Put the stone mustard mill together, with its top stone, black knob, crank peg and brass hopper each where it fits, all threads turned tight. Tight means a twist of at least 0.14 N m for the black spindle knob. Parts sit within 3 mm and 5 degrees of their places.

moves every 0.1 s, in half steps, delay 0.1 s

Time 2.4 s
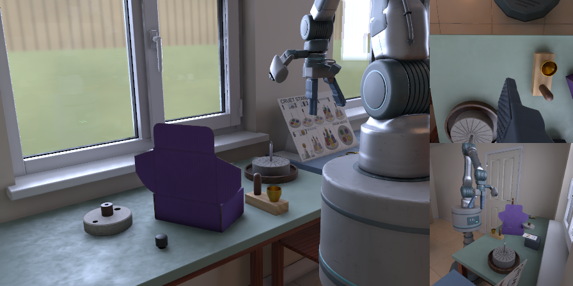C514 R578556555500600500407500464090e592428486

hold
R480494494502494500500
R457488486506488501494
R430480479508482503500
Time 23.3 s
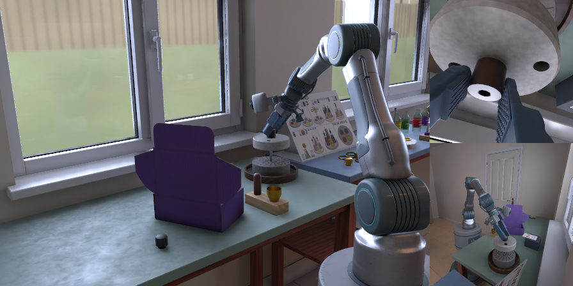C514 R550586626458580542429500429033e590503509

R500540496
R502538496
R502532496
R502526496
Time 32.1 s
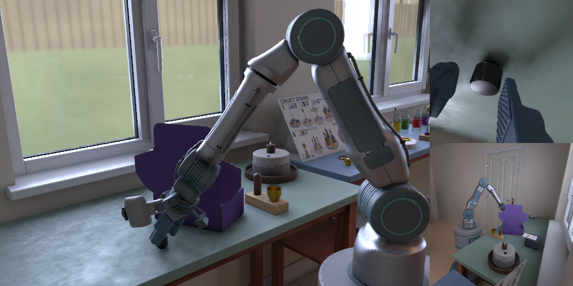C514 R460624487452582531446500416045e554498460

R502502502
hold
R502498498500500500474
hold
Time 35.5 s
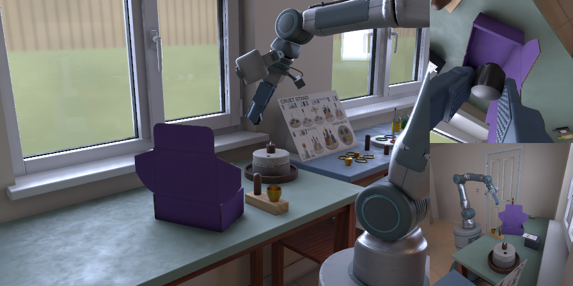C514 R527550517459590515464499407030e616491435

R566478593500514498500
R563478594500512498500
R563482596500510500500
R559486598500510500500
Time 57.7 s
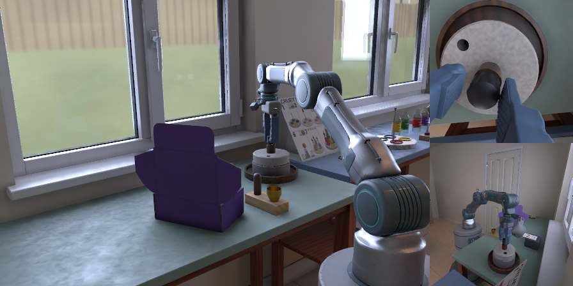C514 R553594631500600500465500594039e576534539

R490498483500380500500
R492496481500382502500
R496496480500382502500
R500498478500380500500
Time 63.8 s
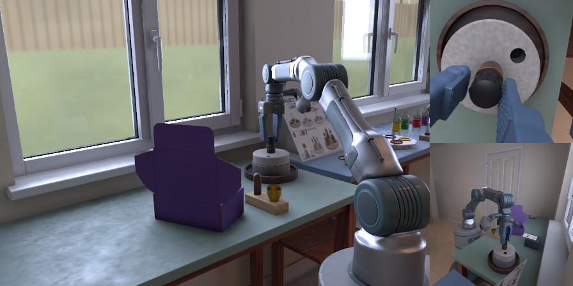C514 R559594629500600500592500538039e579528535

hold
R498498500500480500500
R497496506500448500500
R495496512500418500500
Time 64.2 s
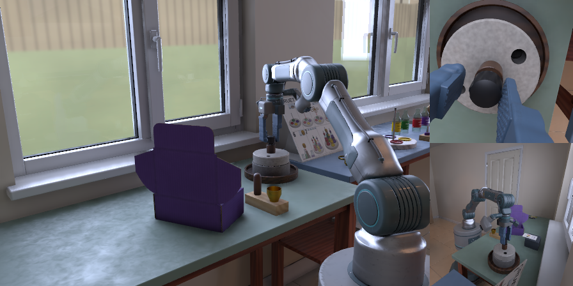C514 R559594629501600500588499547039e579529536

R491498511500396500500
R485498507500384500500
R482498502500380500500
R482496500502380500500
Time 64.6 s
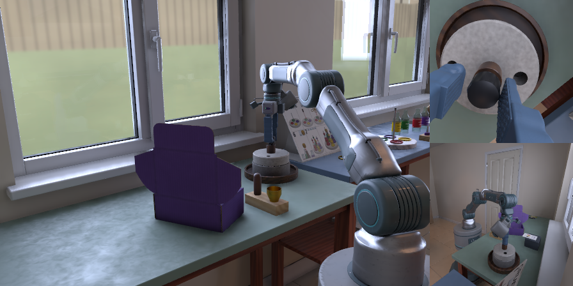C514 R556594631500600500530500595039e578534539

R482498496502380500500
R483496490500380500500
R483498486500382500500
R487498485500382502500
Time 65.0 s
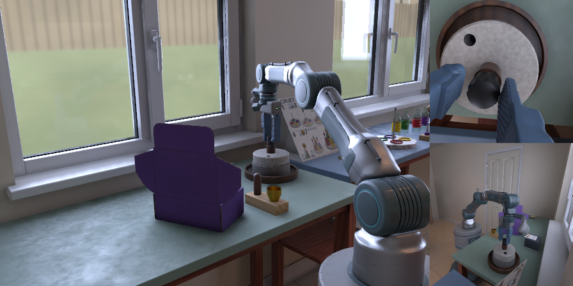C514 R552594631501600500445500583039e576535539

R490496481500380502500
R494498479500380500500
R496496480502382500500
R500496480500382500500
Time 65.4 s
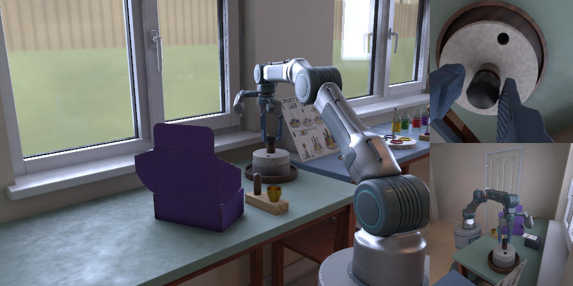C514 R550594627500600500401500510039e575531536

R506496478500380500500
R510500481500380500500
R514496483500382500500
R515498487500382500500
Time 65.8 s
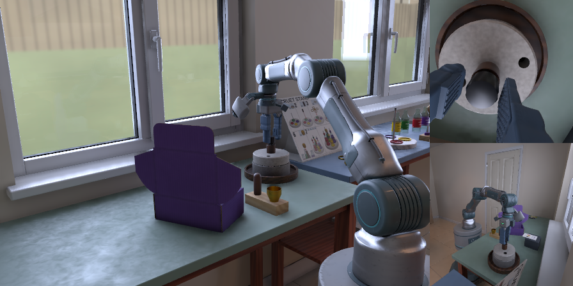C514 R552594624500600500429500430039e577525532

R517496490500380500500
R519498494500380498500
R520498498500380498500
R520498502500382500500
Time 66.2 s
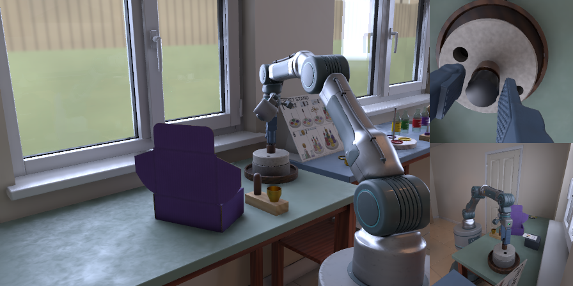C514 R555594623500600500509500400039e578523530

R518496506500382500500
R515496509500380498500
R511498513500380498500
R505498513500390498500
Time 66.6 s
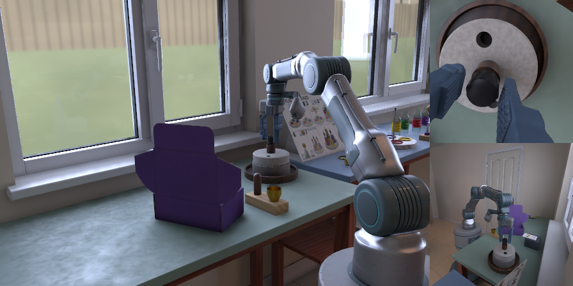C514 R559594624500600500583500444039e580524531

R499498512502404500500
R495498508502432500486
hold
R498498498500494500500
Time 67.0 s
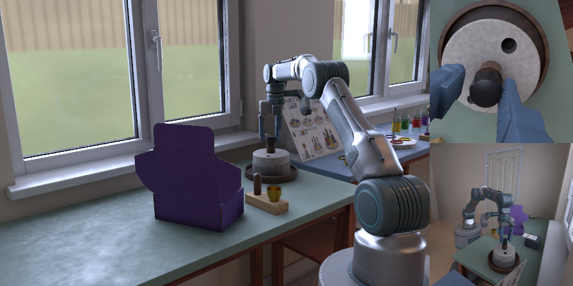C514 R559594627500600500600500501039e580527534

R498498498500500500500
hold
hold
R498498496502518500500
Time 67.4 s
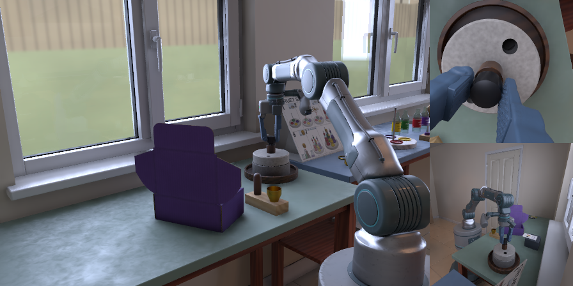C514 R559594627500600500600500502030e580527534

R499498492500550500492
R497498488500582500500
R493498485500604500500
R491498485500616500500
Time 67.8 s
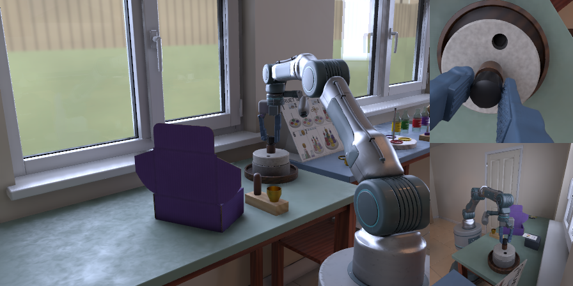C514 R558594626501600500592499460030e580526533

R489498487500620502500
R487498489500620502500
R487498493500620502500
R486498497500618502500
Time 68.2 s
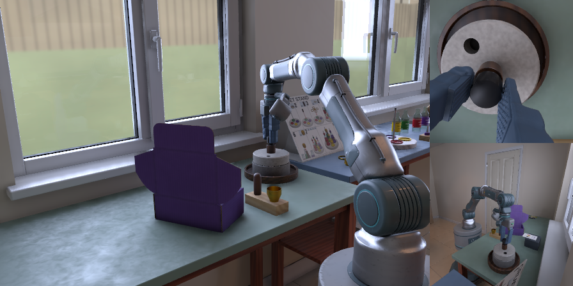C514 R556594623501600500527500404030e579524531

R486498499500618502500
R486498503500620502500
R487498505500620502500
R489498507502620502500
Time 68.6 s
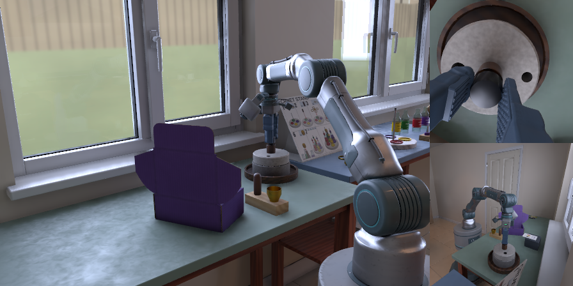C514 R553594624501600499443500418030e577525532

R493498509502620502500
R495498510500620502500
R499498510500620500500
R503498510502620500500
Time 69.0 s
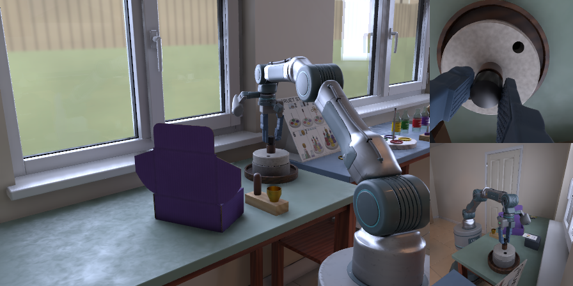C514 R551595627500600499400500492030e576529535

R505498509502618500500
R507498507500618500500
R512498505500620500500
R512498503500620500500
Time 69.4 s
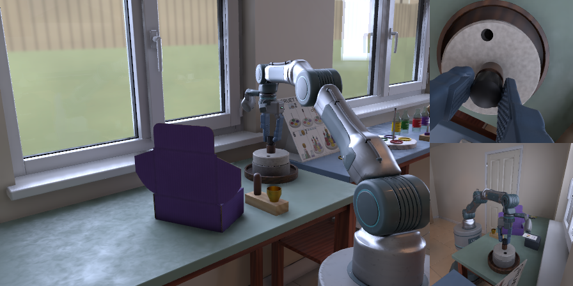C514 R552595630500600500430500571030e576532537

R514498501500620500500
R514498497500620500500
R515498493500620500500
R513498491500620500500
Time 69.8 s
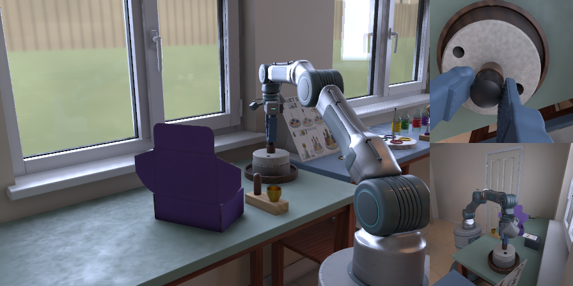C514 R556595631500600500511500599030e577533538

R511498489500618500500
R509498487498610500500
R505498486498596500500
R503498488498568500500
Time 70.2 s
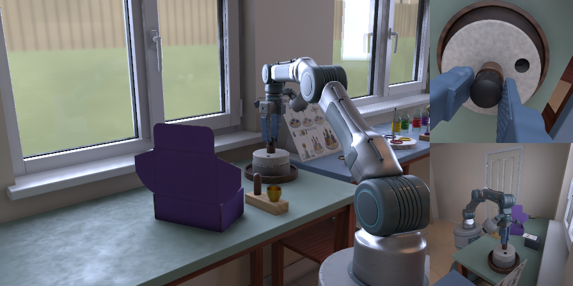C514 R558595629500600500581500559031e579530536

R501498492500534500500
hold
hold
R498498496498504500511
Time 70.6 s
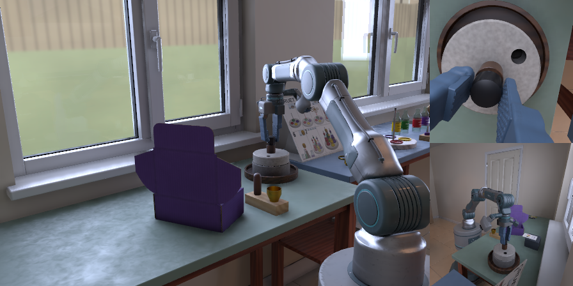C514 R559594629500600501591500541030e579528535

hold
hold
hold
R498496498
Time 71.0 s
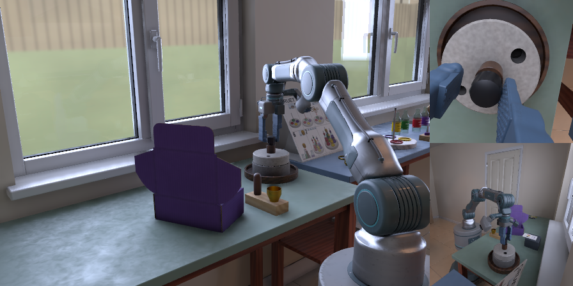C514 R559594629500600500592500539041e579529536

R502482498
R506464499500498500500
R505446490502492500500
R498442478504484500500
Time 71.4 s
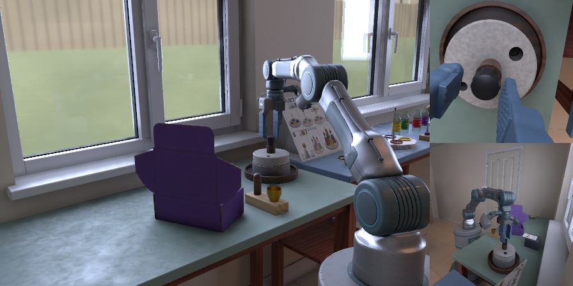C514 R559590629500600500592500540041e580529536

R486460453508460499500
R480486432512438497500
R477500422512428497500
R477504420513426495503
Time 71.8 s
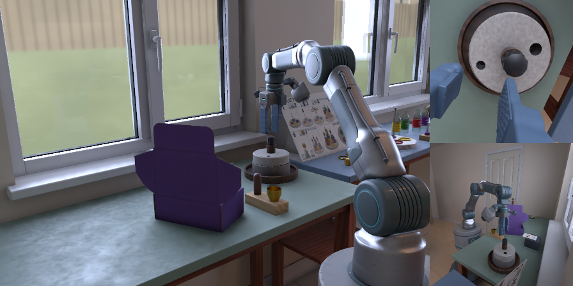C514 R556584618500600506573496568041e580516524

R477506422515426493500
R477506422515426493500
R477506420513426491500
R479506422513428489500
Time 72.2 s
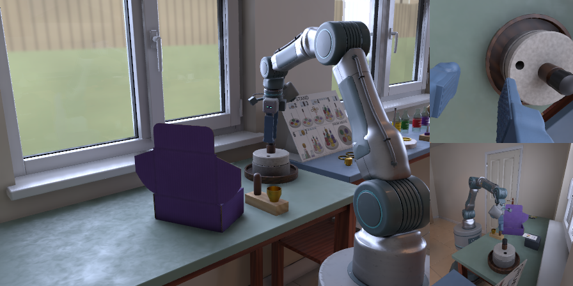C514 R551586602499599516526485595044e582502505

R477504422515428489500
R479504422513428489500
R479504424513428487500
R479506424515428485500
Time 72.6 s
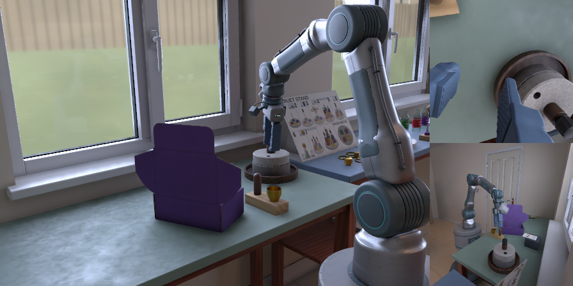C514 R547587585496597526472474593044e584494488

R477506424515428485500
R479506424515428485503
R479506426516430483500
R479504426516430481500
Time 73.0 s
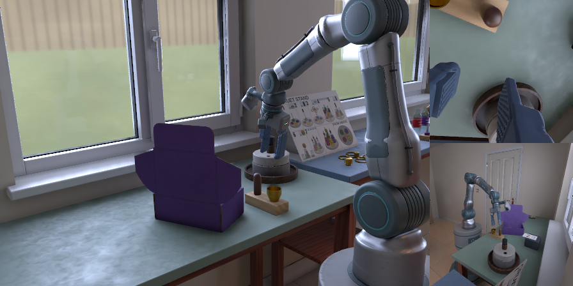C514 R542589570491594534426471561047e589490473

R479504426518430482500
R479506426518430482500
R478510432520432482500
R479514442520432480500
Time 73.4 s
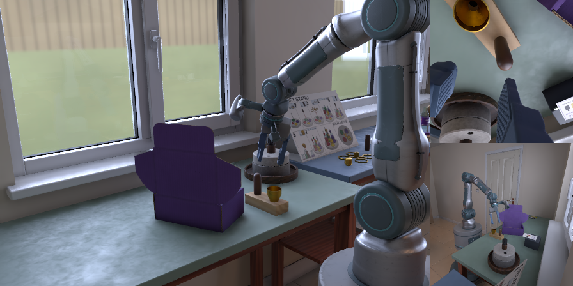C514 R537591554485590541403478511047e595488460

R483526464520438480500
R485536485518446482500
R488538501515460485500
R493528505511474489500
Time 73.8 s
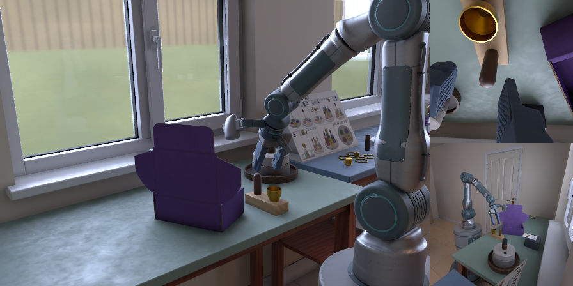C514 R533597548479586546406494467047e597488457

R498514504507488495500
hold
hold
hold
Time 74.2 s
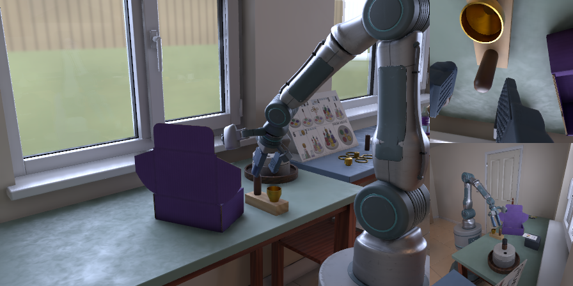C514 R532600549478585548409500459047e595488459

hold
R502498500
R504498502
hold
hold
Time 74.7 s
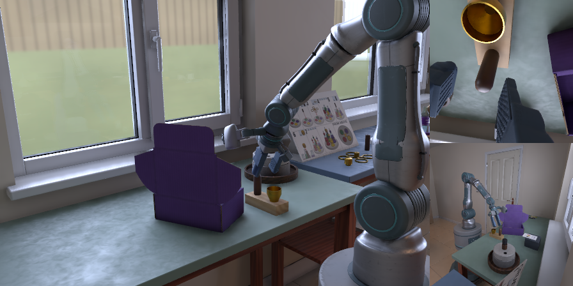C514 R533600549478585548409499459047e595488460

hold
R497512508
R494526520500500500495
R489536527498502498500
